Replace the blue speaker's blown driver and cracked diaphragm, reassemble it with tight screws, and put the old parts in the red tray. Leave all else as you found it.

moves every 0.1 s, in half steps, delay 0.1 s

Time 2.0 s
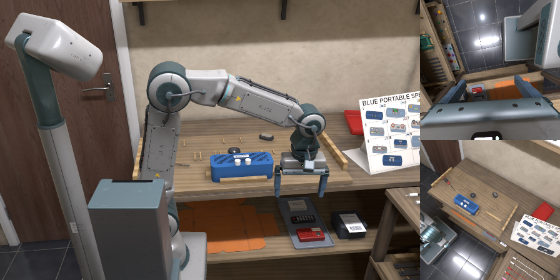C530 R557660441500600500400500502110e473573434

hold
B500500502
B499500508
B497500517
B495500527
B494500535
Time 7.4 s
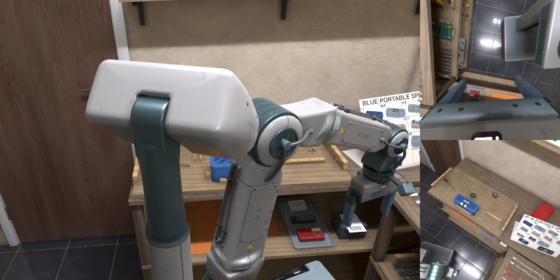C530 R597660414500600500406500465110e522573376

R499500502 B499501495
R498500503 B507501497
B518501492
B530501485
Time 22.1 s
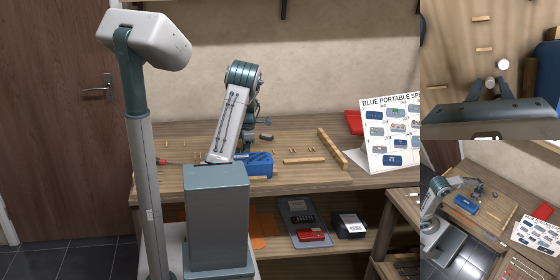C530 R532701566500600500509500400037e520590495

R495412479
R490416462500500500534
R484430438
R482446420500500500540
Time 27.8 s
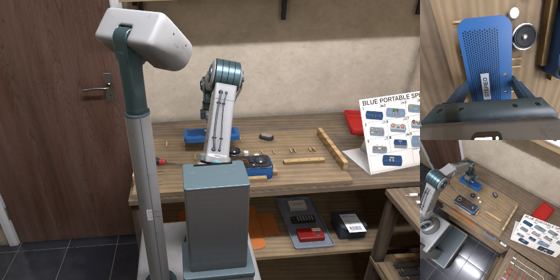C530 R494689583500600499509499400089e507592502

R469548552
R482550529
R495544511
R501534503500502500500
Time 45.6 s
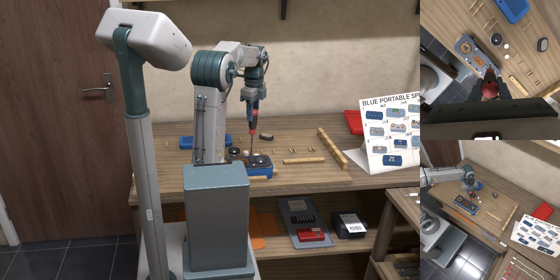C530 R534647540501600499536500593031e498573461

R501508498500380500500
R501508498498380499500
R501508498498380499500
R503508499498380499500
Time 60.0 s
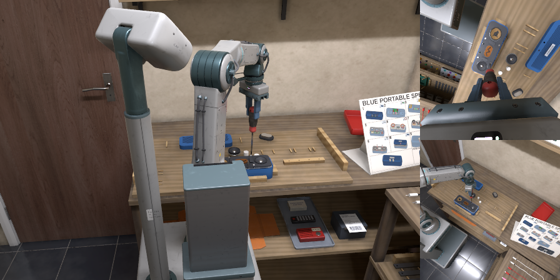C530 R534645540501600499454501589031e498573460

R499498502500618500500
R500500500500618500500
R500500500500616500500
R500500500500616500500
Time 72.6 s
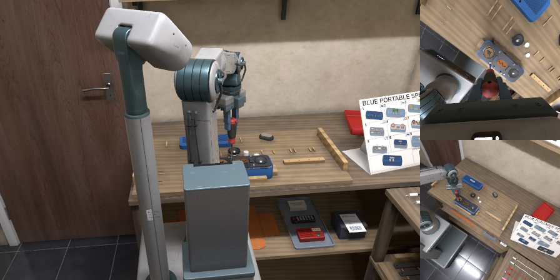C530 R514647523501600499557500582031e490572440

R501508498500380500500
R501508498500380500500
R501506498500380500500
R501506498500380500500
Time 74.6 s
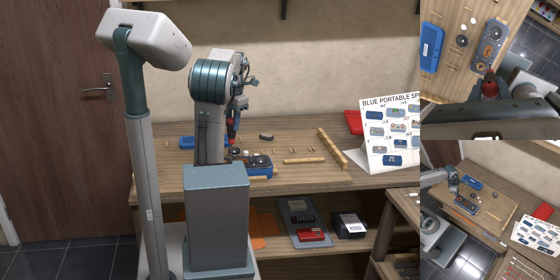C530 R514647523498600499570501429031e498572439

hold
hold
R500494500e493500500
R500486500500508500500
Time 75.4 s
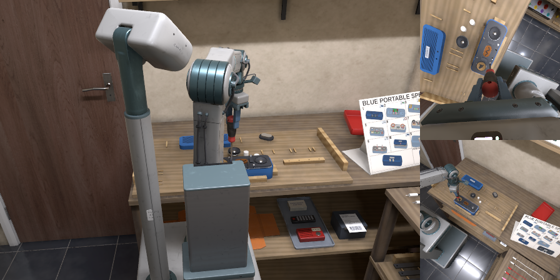C530 R515645523498600500535501406031e496572437

R501498498498616499500
R498500499500616500500
R499500497500618500500
R499500497500618500500
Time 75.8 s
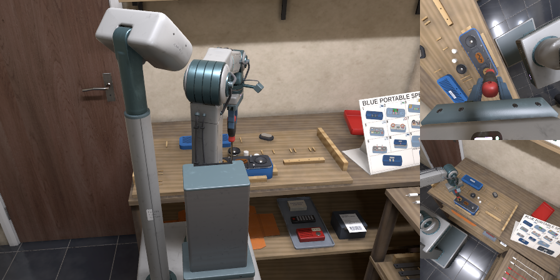C530 R515645522499600502450501413031e494572436

R498500499500616500500
R498500499500616500500
R498500499500618500500
R497500501500618500500
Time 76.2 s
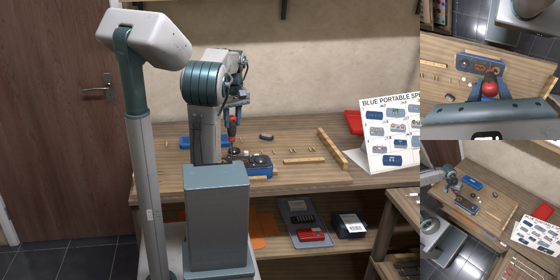C530 R514645522500600502404501472031e493572436

R497498501500618500500
R499498502500618500500
R499500502500616500500
R499500502500616500500
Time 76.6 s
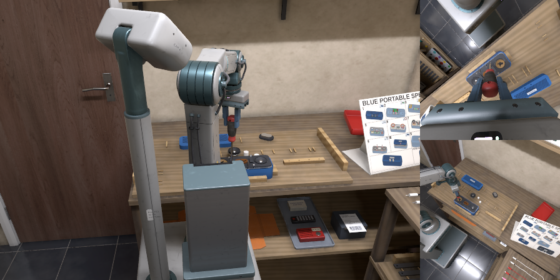C530 R514645522502600501418501557031e491572437

R499500502500618500500
R499500502500618500500
R499500502500618500500
R500500500500618500500
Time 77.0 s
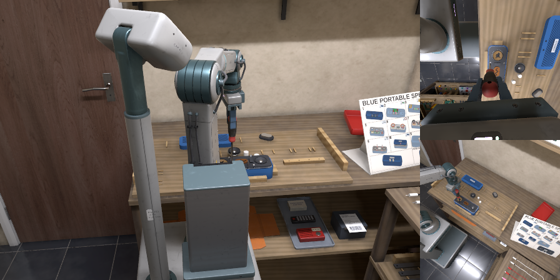C530 R514645522502600499503501600031e490572439

R502500501500616500500
R501500503500608500500
R501510503501568498500
R500518500501516498500
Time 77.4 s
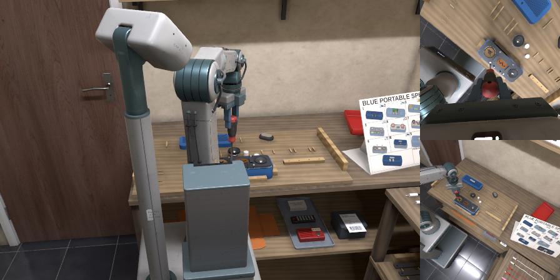C530 R514646523500600498574501567031e489572440

R499514497500456500500
R499506497500408500500
R499506497500386500500
R501506498500382500500
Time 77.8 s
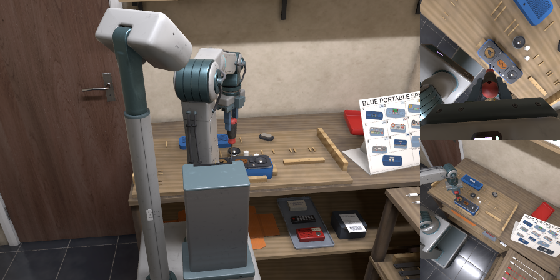C530 R514647522502600499551500586031e489572439

R501506498499380502500
R501506498498380499500
R501506498498382499500
R501506498500382500500
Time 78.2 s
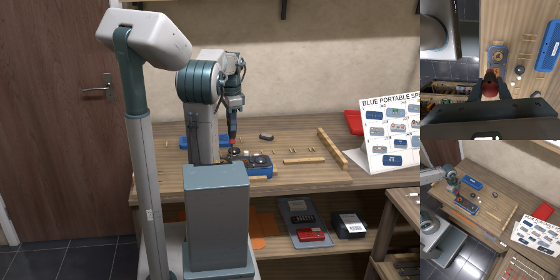C530 R514647522502600501456500590031e491572437

R504506498500380500500
R503506499498380499500
R503506499498380499500
R503504499498380499500
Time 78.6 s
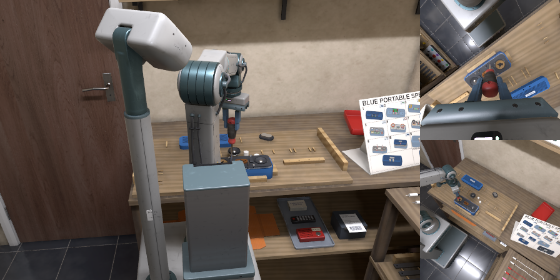C530 R514647522501600502406500533031e492572436

R503504499500382500500
R503504499498382499500
R502504501499380497500
R502504501499380497500
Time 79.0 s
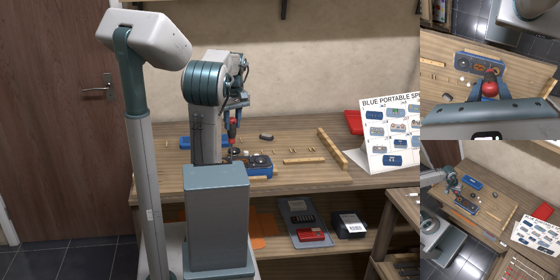C530 R514647522499600502420500440031e494572436

R503504502500380500500
R503504502500382500500
R501504503501382498500
R499504502501380498500
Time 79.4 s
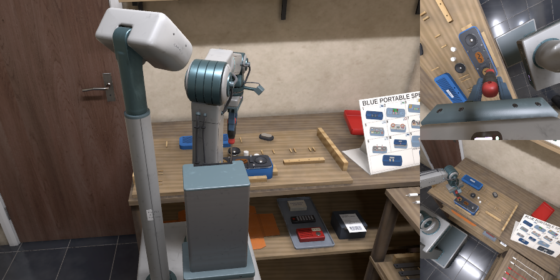C530 R515647522497600501496501400031e496572438

R501504503501380498500
R501504503501388498500
R499504502501430498500e497500505
R500506500501474498500
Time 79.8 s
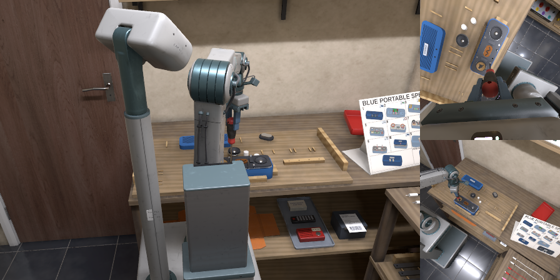C530 R514647523498600499565501424031e497572438

hold
R502506501
R502504501
R502494501
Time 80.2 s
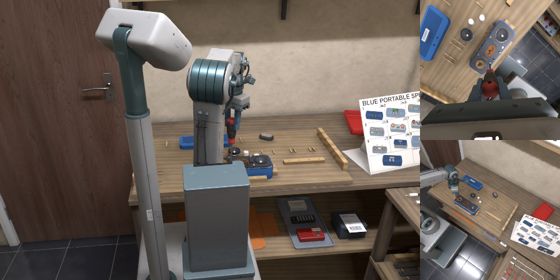C530 R514647523498600499573501432031e497572438

R502486501500508500500
R500486500500548500500
R501494498500592500500
R501498498500612500500
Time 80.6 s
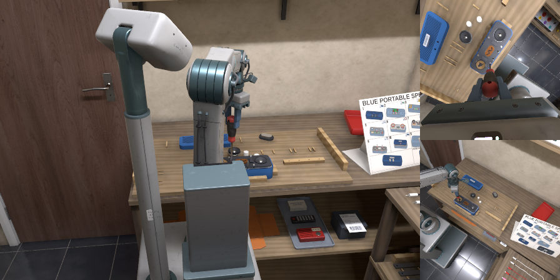C530 R514645523498600499562501422031e497572438

R501500498500616500500
R499500497498618499500
R499498497498618499500
R499498497500618500500
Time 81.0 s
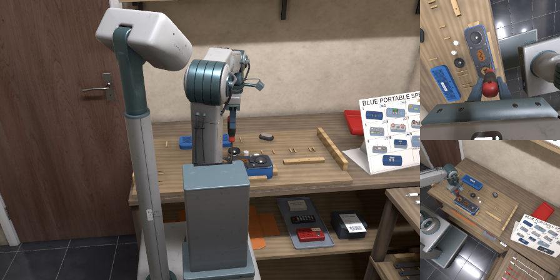C530 R515645522499600501470501404031e495572437

R499500497500618500500
R498500499500616500500
R497500501500616500500
R498500499500618500500
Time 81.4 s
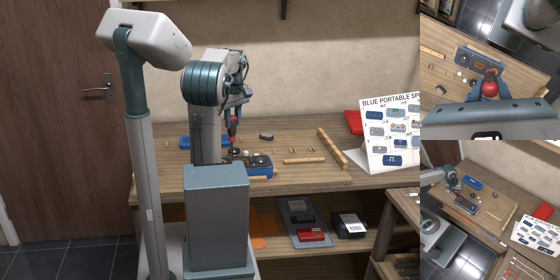C530 R514645522500600502408501462031e493572436

R498500499500618500500
R497500501500616500500
R499500502500616500500
R499500502500618500500
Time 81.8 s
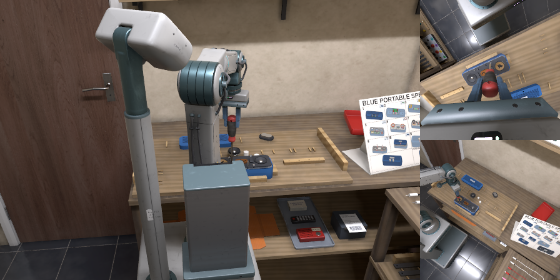C530 R514645522502600501412501547031e491572437

R499498502500618500500
R499498502500618500500
R499500502500618500500
R499500502500618500500
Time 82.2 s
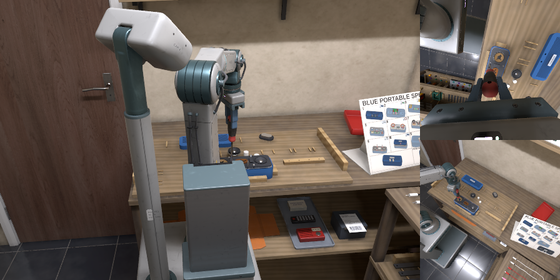C530 R514645522502600500470501595031e490572438

R499500502500616500500
R501500503501616498500
R501502503501610498500
R500510500500568500500
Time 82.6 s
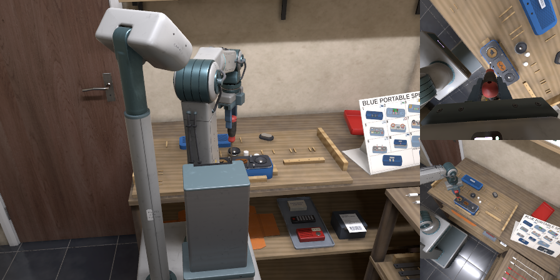C530 R514645523501600498563501578031e489572440

R501518498500516500500
R500514500500456500500
R498506499500408500500
R499506497500386500500
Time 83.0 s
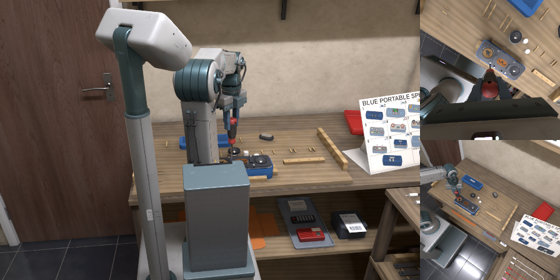C530 R514647523501600498567500574031e489572440

R501506498499380502500
R501506498499380502500
R501506498498380499500
R499506497500380500500
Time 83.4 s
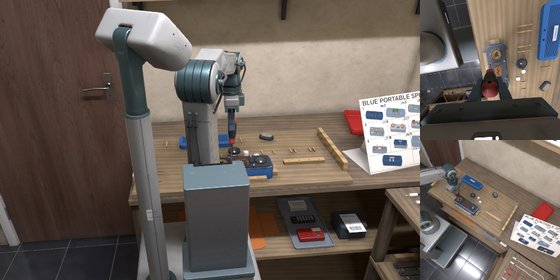C530 R514647522502600500476500597031e490572438

R502506497500382500500
R504506498498382499500
R503506499498380499500
R503504499498380499500
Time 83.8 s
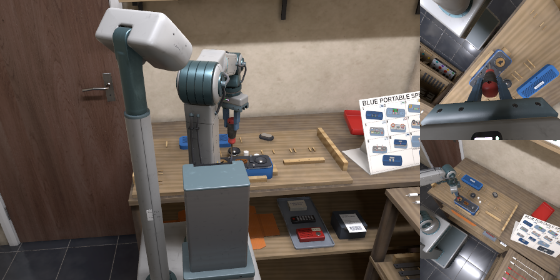C530 R514647522501600502416500554031e491572437

R503504499498380499500
R503506499498380499500
R504506501498380499500
R504506501500382500500
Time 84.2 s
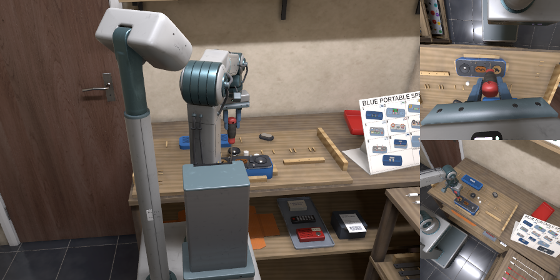C530 R514647522499600502409501458031e494572436

R503504502500382500500
R502504501499380497500
R501504503501380498500
R502504501501380498500
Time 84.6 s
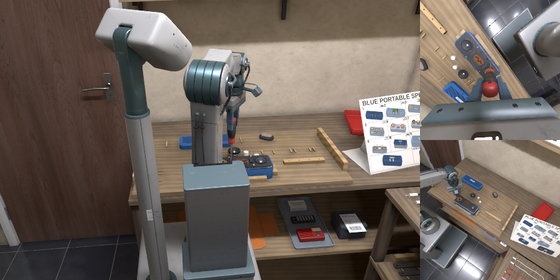C530 R514647522498600501464500407031e495572437

R501504503501380498500
R501504503501380498500e500500507
R501504503500388500500
R502504501500430500500
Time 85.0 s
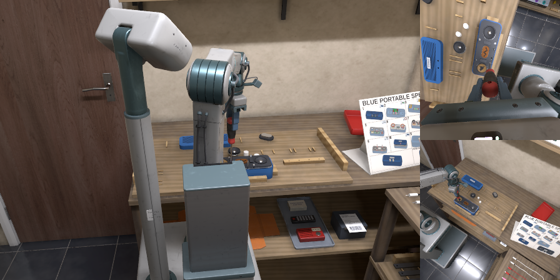C530 R514647523498600499558501419031e496572439

R500504500501474498500
hold
hold
R502494501
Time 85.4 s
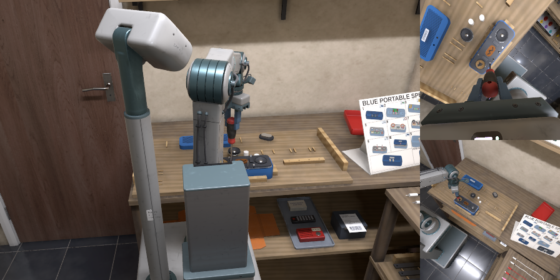C530 R514647523498600499573501432031e497572439

R502486501500506500500
R501486498500548500500
R501494498500592500500
R501498498500614500500
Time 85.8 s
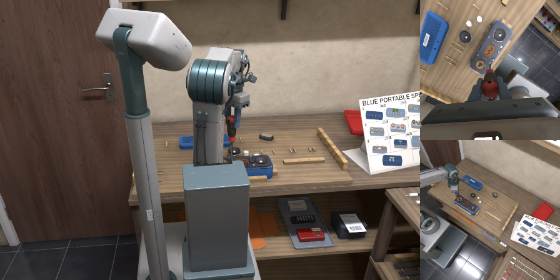C530 R515645523498600499554501416031e496572438

R501500498500618500500
R499500497498616499500
R499498497498616499500
R499498497500618500500
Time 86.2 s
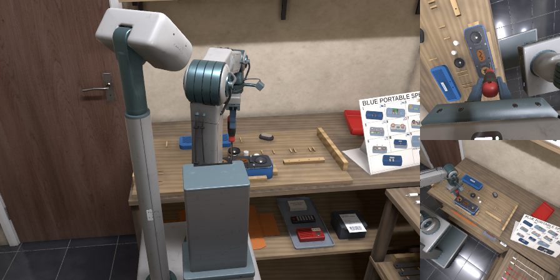C530 R515645522498600501481501402031e495572437

R499500497500618500500
R498500499500616500500
R497500501500616500500
R498500499500618500500
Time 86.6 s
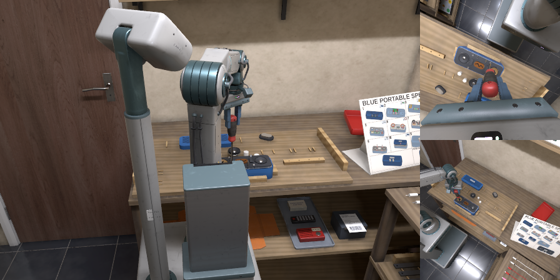C530 R514645522500600502408501462031e492572436

R498500499500618500500
R497500501500618500500
R497500501500618500500
R499500502500618500500
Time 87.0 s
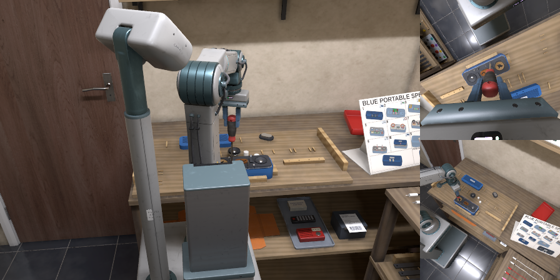C530 R514645522501600501407501537031e491572436

R499498502500616500500
R499498502500616500500
R499500502500618500500
R499500502500618500500
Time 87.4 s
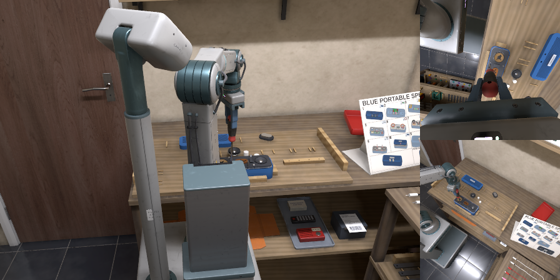C530 R514645522502600500480501598031e489572438

R499500502500618500500
R501500503500618500500
R502502504501608498500
R502510501501568498500
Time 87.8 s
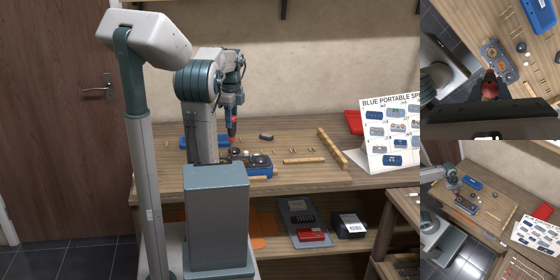C530 R514645523501600498563501578031e489572440

R500518500500516500500
R498514499500454500500
R499506497500408500500
R499506497500386500500
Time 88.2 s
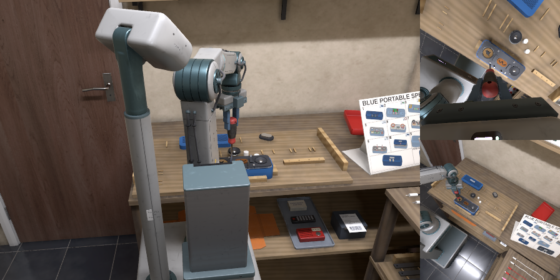C530 R514647523502600499559500581031e489572440

R501506498499382502500
R501506498499380502500
R501506498500380500500
R501506498500380500500
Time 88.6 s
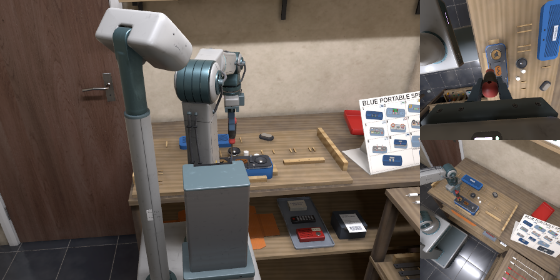C530 R514647522502600500476500597031e490572438

R501506498498382499500
R501506498498382499500
R504506498500380500500
R504504498500380500500
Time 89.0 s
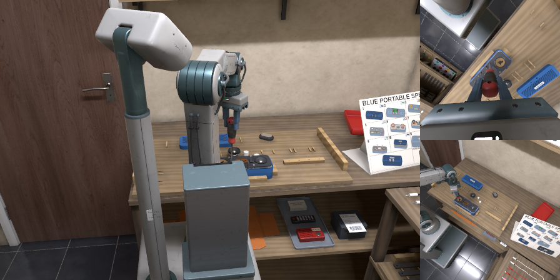C530 R514647522502600502416501554031e491572437

R503504499498380499500
R502504501498380499500
R504506501498382499500
R503504499500382500500
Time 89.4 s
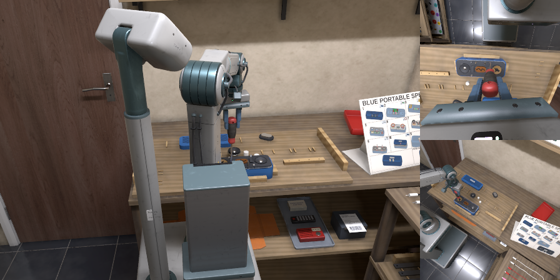C530 R514647522499600502409500458031e494572437

R502504501501380498500
R501504503499380497500
R501504503500380500500
R502504501500380500500e500498507
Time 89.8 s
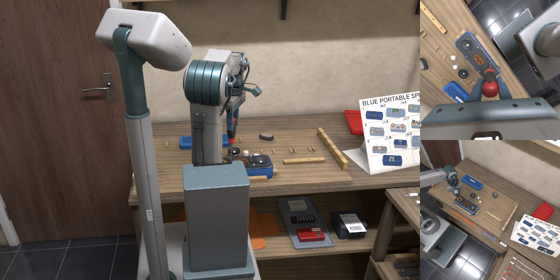C530 R514647522498600501475500403031e496572437

R502504501501382498500
R501504503501382498500
R501504503500388500500
R501504503500430500500
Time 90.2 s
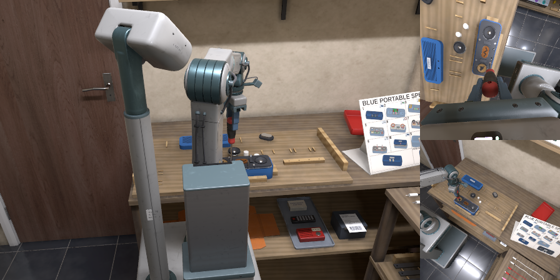C530 R514647523498600499558501418031e496572439

R500504500501474498500
hold
hold
R500494500
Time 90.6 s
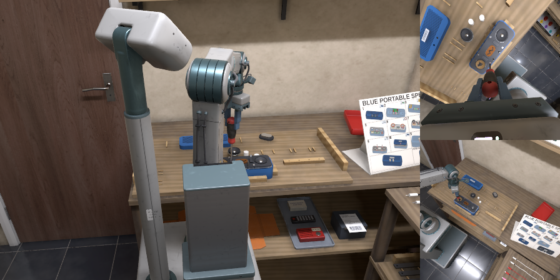C530 R514647523498600499573501432031e496572439

R500486500500506500500
R500486500500548500500
R501494498500592500500
R503498499500614500500
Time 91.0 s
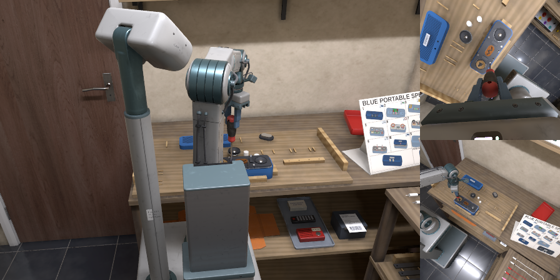C530 R514645523498600499562501422031e496572438

R501498498500616500500
R499500497498616499500
R499500497498618499500
R499500497500618500500
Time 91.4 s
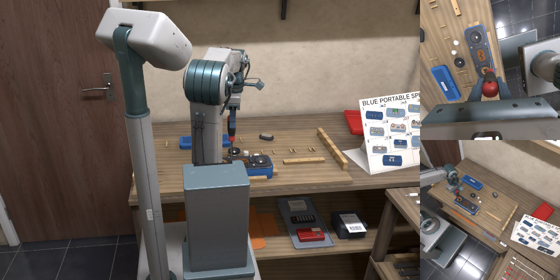C530 R515645522498600501471500404031e494572437

R499500497500618500500
R498500499500618500500
R498500499500616500500
R498498499500616500500
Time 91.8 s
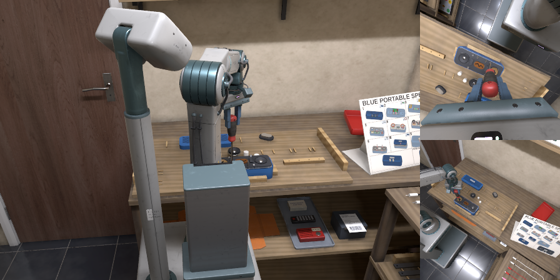C530 R514645522500600502407501462031e492572436

R498498499500618500500
R499500502500618500500
R499500502500618500500
R497500501500618500500
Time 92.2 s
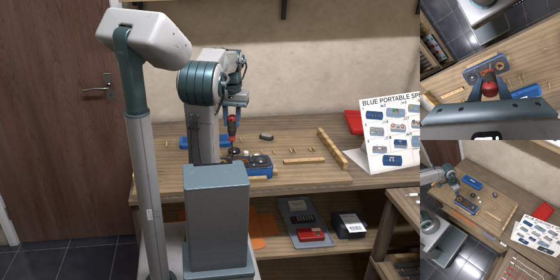C530 R514645522502600501412501547031e491572437

R497500501500616500500
R499500502500616500500
R499500502500618500500
R499498502500618500500
